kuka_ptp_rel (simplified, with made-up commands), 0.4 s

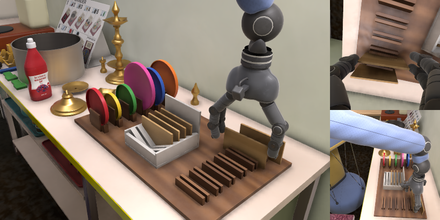R joints 109 18 -127 85 -61 21 27, 871 -94 74, -1 0 -100, -64 76 0, 114, tips 0 -71 177, 15 65 179, -15 67 178. Torso joints 556. Camera 580 -655 471, 16 87 -47, 98 -18 0

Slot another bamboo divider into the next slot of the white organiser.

PTP_REL {A1 0.79, A2 0.17, A3 0.38, A4 0.37, A5 -0.65, A6 0.49, A7 0.03}
GRIP(93.6)
SET_thumb({thumb_x 0.0, thumb_y 8.1, thumb_z -0.4})
SET_index({index_x 0.0, index_y -6.7, index_z 0.1})
SET_middle({middle_x 0.0, middle_y -7.1, middle_z -0.4})
